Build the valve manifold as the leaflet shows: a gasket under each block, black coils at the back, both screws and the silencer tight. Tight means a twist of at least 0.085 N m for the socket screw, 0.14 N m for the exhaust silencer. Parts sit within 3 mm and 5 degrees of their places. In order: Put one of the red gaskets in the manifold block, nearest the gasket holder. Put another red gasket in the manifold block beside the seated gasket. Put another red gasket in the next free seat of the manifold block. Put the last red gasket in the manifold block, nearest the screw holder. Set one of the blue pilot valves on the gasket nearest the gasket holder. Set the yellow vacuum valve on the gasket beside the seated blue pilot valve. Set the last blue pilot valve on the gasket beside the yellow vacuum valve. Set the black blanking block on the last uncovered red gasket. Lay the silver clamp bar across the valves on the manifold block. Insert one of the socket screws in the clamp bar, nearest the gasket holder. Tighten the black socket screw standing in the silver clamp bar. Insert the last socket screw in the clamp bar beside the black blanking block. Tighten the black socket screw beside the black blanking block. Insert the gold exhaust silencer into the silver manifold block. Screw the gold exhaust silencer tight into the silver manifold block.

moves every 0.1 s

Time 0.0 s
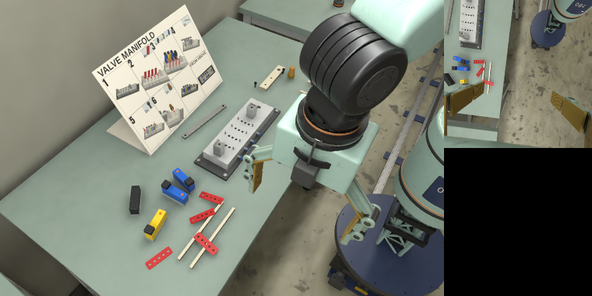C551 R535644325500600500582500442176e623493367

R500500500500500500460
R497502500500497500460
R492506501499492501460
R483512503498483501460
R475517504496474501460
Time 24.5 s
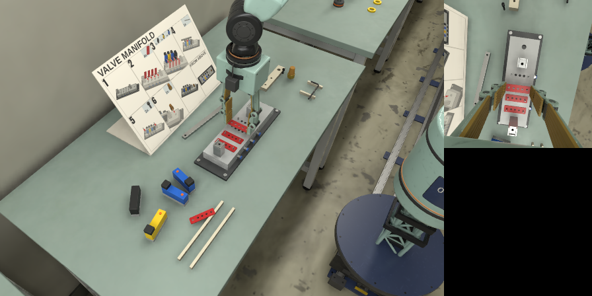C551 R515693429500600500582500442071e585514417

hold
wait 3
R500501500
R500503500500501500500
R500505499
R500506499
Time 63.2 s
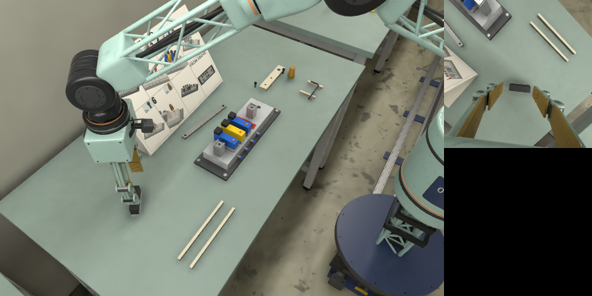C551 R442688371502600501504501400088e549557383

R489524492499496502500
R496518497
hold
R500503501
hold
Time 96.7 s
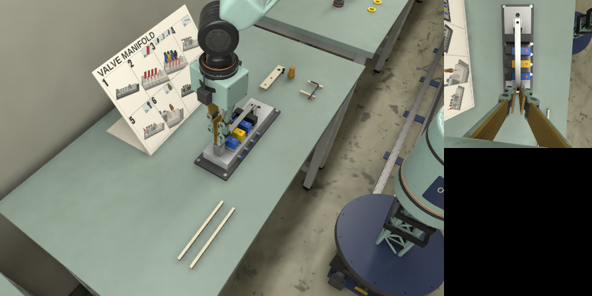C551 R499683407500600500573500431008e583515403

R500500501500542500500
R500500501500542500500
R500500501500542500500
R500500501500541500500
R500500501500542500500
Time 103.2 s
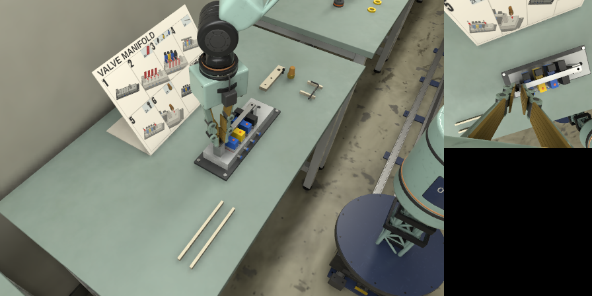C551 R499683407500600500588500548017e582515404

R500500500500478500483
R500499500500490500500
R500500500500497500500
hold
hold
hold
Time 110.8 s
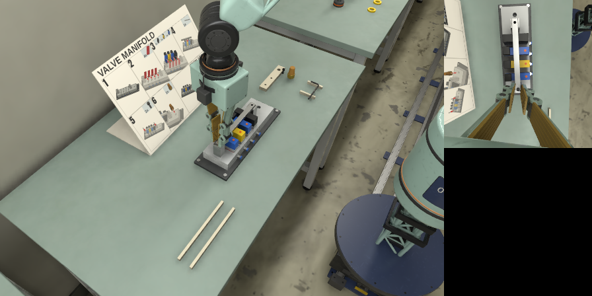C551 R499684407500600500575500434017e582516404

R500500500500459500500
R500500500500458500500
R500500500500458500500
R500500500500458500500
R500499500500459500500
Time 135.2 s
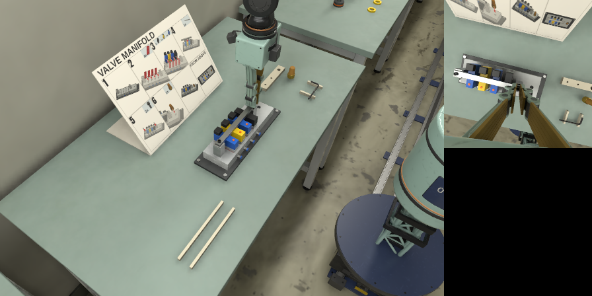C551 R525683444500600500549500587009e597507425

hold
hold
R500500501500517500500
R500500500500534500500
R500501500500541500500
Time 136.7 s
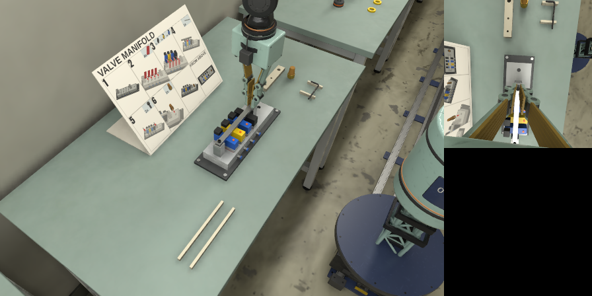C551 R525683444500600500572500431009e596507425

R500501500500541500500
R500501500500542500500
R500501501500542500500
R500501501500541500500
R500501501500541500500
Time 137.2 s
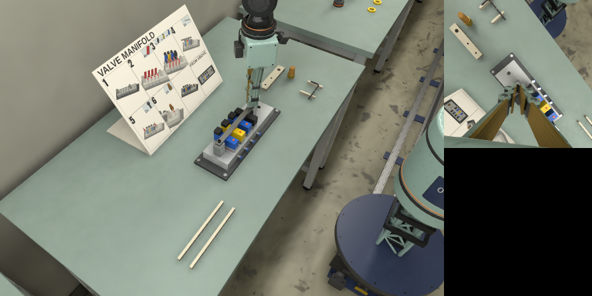C551 R525683444500600500512500401009e596507425

R500501501500542500500
R500501501500542500500
R500501501500541500500
R500501501500541500500
R500501501500541500500
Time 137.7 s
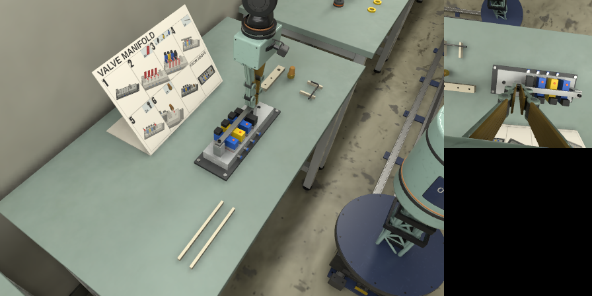C551 R525683444500600500435500424009e596507425

R500501501501542500500
R500501501501541500500
R500501501500541500500
R500501501499541500500
R500501501500542500500
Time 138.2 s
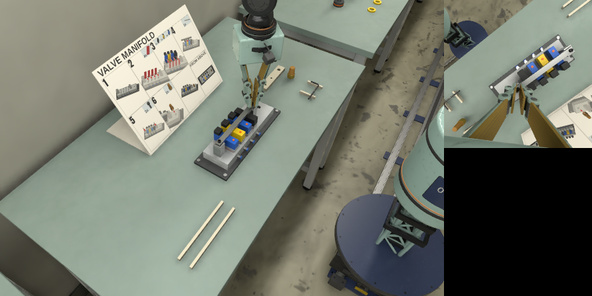C551 R525683444500600499401500490009e596507425

R500501501501542500500
R500501501501541500500
R500501501500541500500
R500501501500541500500
R500501501500542500500
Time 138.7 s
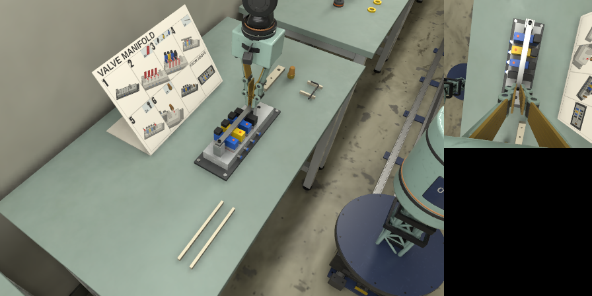C551 R525683444500600500421500561009e596507425

R500501501500542500500
R500501501501542500500
R500501501501541500500
R500501501500541500500
R500501501500537500500
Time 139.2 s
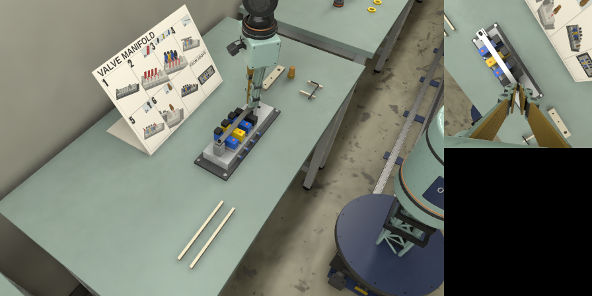C551 R525683444500600499484501599009e597507425

R500501501500528500500
R500501501501516500510
R500501501500507500508
hold
R500501500
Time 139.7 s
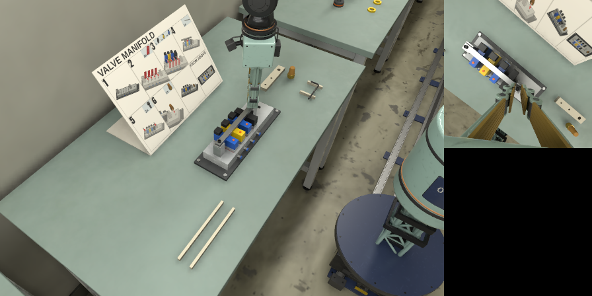C551 R526684445500600500506500600017e596507425

R500500500500493500500
R500499500500478500500
R500500500500464500500
R500500499500458500500
R500500500500458500500
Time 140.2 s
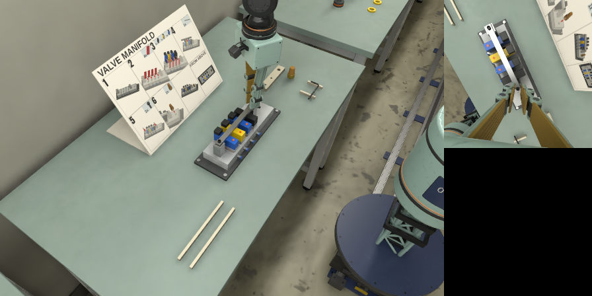C551 R526684444500600500455500590017e596507425

R500500500500458500500
R500499500500458501500
R500500500500458500500
R500500500500458500500
R499500500500458500500
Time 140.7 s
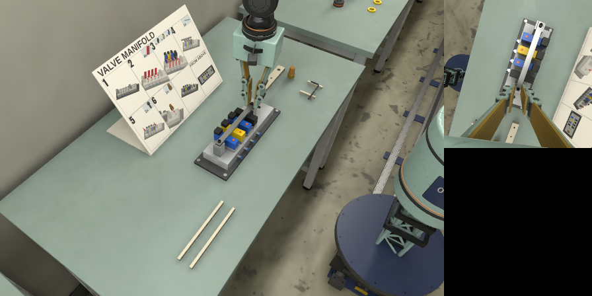C551 R525684444500600500406500534017e596507425

R500500500500458500500
R500500500500458500500
R500500500500459500500
R500500500500459500500
R500500500500458500500
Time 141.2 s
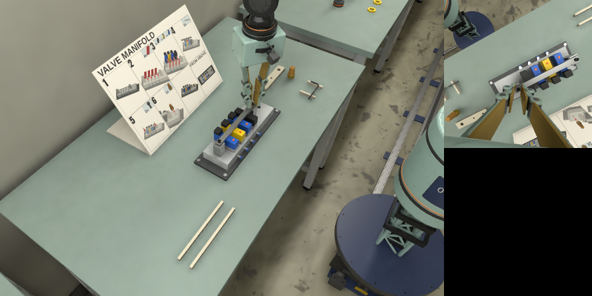C551 R526683444500600500406500467017e597507425

R500500500500458500500
R500500500500458500500
R500500500500458500500
R499500500500458500500
R500499500500459500500
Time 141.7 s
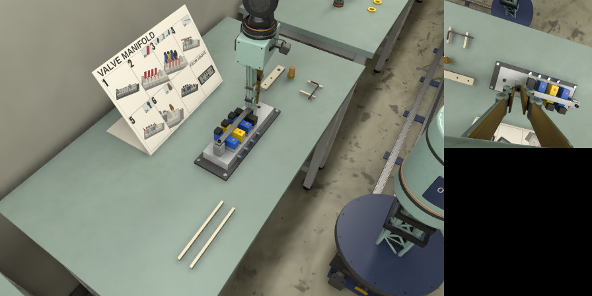C551 R525684444500600500455500410017e597507425

R500499500500459500500
R500500500500458500500
R500500500500458500500
R500500500500458500500
R500500500500458500500
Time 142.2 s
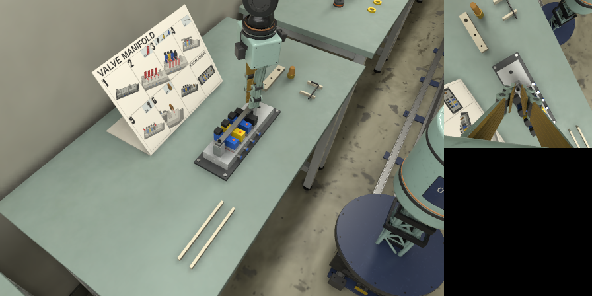C551 R525683444500600500529500404017e597507425

R500500500500458500500
R500500500500459500500
R500500500500459500500
R500500500500458500500
R500500500500458500500
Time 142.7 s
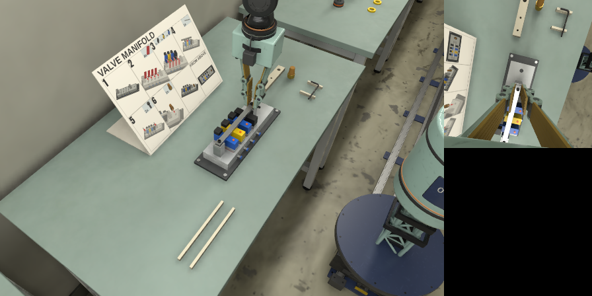C551 R525683444500600500591500458017e597507425

R500500500500458500500
R500500500500458500500
R500500500500459500500
R500500500500459500500
R500500500500466500500
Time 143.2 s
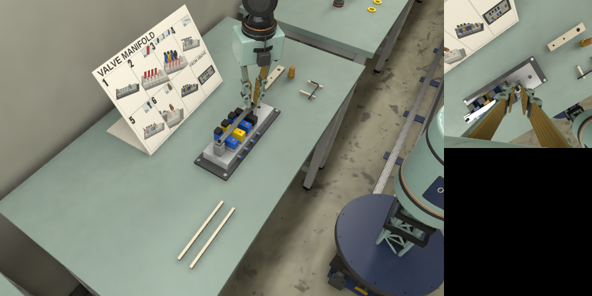C551 R525683444500600500595500532017e596507425

R500500500500477500483
R500500500500488500500
hold
hold
hold
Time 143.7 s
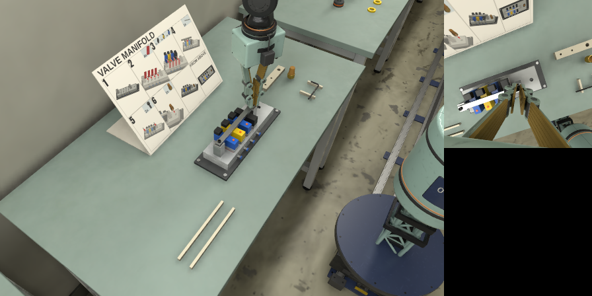C551 R525683444500600500589500546009e596507425

R500500500500500500500
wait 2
R500500500500517500500
R500500500500534500500
R500500500500542500500
R500500500500542500500
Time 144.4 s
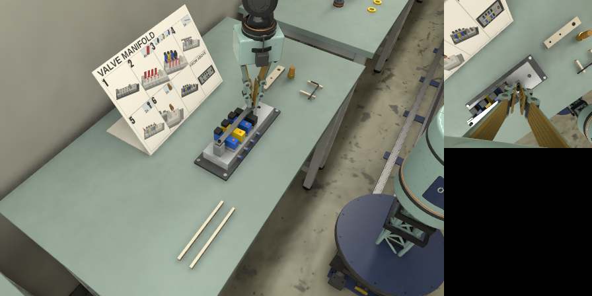C551 R525683444500600500600500509009e596507425

R500500500500542500500
R500500500500542500500
R500500500500542500500
R500500500500542500500
R500500500500542500500
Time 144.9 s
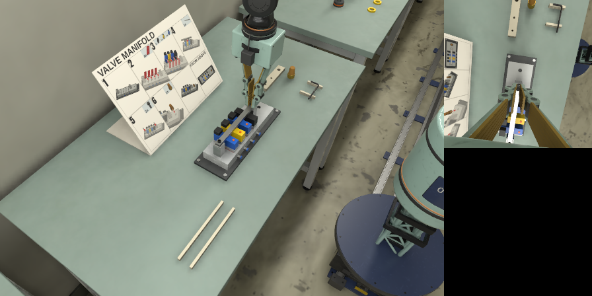C551 R525683444500600500578500437009e596507425

R500500500500542500500
R500500500500542500500
R499500501500541500500
R499500501500541500500
R499500501500542500500
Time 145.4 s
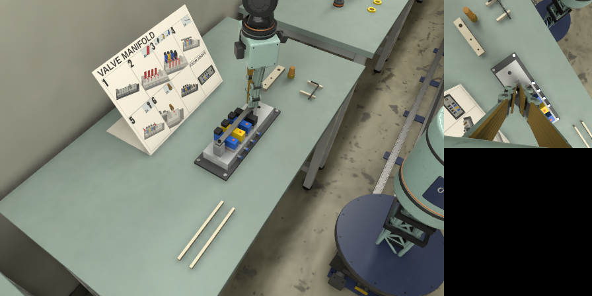C551 R525683444500600500513500401009e596507425

R499500500500542500500
R499500501501542500500
R499500501501542500500
R500500501500541501500
R500500501500541501500
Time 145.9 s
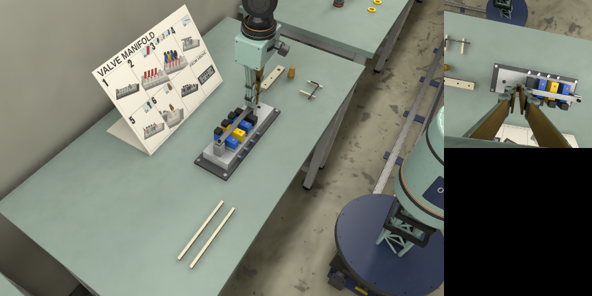C551 R525683444500600500441500419009e596507425

R500500501500542500500
R499500501500542499500
R500500501500542500500
R500500501500542501500
R500500501501542501500
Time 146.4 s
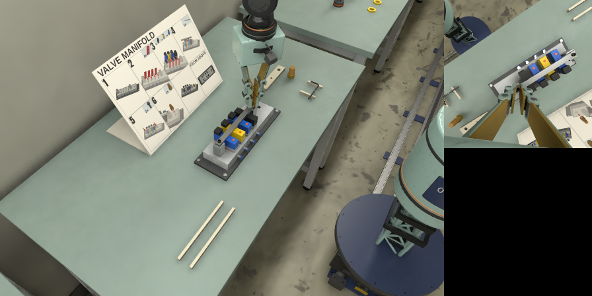C551 R525684444500600500402500483009e597507425

R500500501500542500500
R500500501500541500500
R500500501500542500500
R500500501500542500500
R500500501500542500500
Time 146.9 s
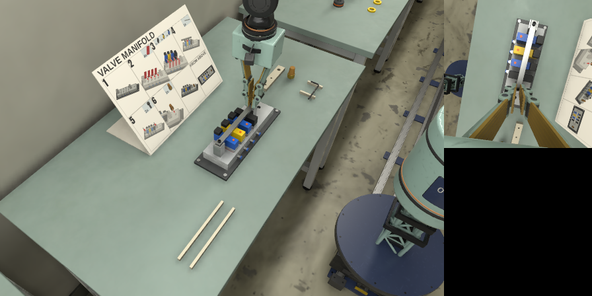C551 R525684444500600500417500556009e596507425

R500500501500541500500
R500500501500541500500
R500500501500542500500
R500500501500542500500
R500500501500537500500
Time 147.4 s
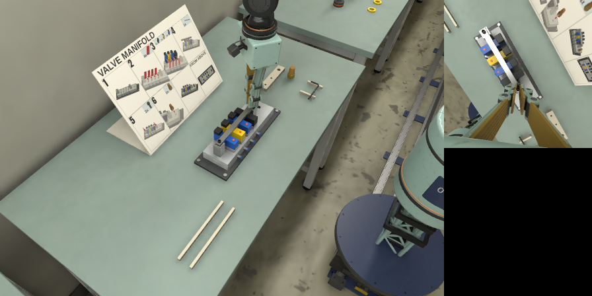C551 R525684444500600500479500598009e597507425

R500500501500526500500
R500500501500515500510
R500500501501506500508
hold
hold
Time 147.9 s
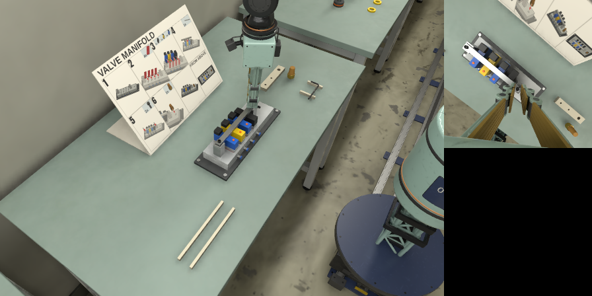C551 R525684445500600500505500600017e597507425

R500500500500492500500
R500500500500476500500
R500500500500463500500
R500500500500458500500
R500500500500458500500
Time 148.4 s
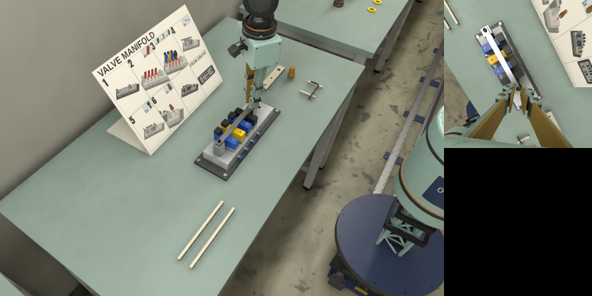C551 R525684444500600500461500592017e597507425

R500500500500458500500
R500500500500458499500
R500500500500458499500
R500500500500458500500
R500500500500458500500
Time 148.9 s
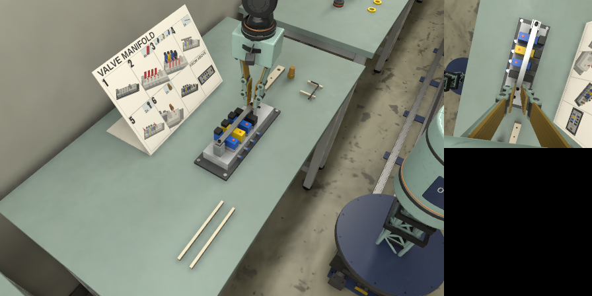C551 R525684444500600500408500539017e596507425

R500500500500459500500
R499500500500458500500
R500500500500458500500
R500500500500458500500
R500500500500459500500
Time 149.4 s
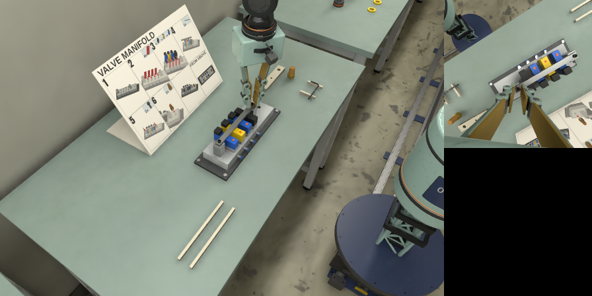C551 R525684444500600500406500465017e596507425

R500500500500459500500
R500500500500459500500
R500500500500458500500
R500500500500458500500
R500500500500458500500
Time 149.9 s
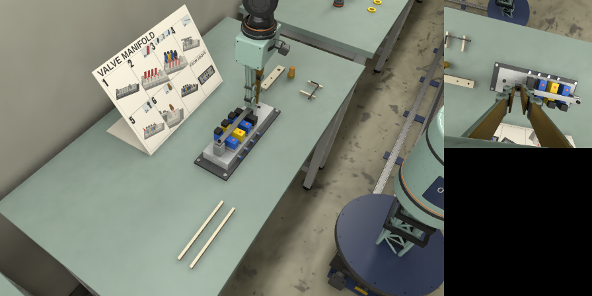C551 R525684444500600500450500414017e596507425

R500500500500458500500
R500500500500458500500
R500500500500458500500
R500500500500458500500
R500500500500458500500
